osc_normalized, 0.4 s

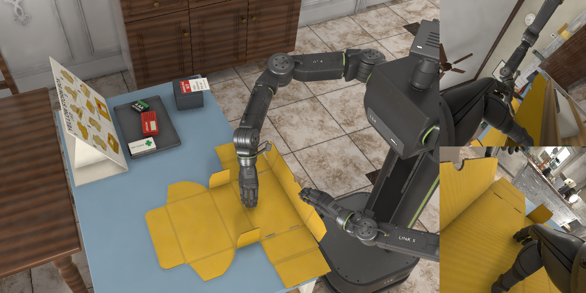R 584 -45 836, 0 -3 -100, 28 96 -3, 81, tips 13 -11 103, 18 89 104, 4 90 105, -10 90 102, -24 88 86. L 446 115 909, 26 -61 -75, -28 69 -66, 81, tips 12 11 103, 18 -89 104, 3 -90 105, -11 -90 102, -23 -85 87. Base. Camera 1000 731 2046, -24 -62 -74, -93 37 -1

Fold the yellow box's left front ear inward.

[0.000, 0.000, 0.000, 0.000, 0.000, 0.000, -1.00, 0.000, 0.000, 0.000, 0.000, 0.000, 0.000, 0.000, 0.000, 0.000, 0.000, 0.000, 0.000, 0.000, 0.000, 0.000, 0.347, 0.021, 0.001, 0.024, 0.014, -0.055, -1.00, 0.000, 0.000, 0.000, 0.000, 0.000, 0.000, 0.000, 0.000, 0.000, 0.000, 0.000, 0.000, 0.000, 0.000, 0.000, 0.000, 0.000, 0.000]
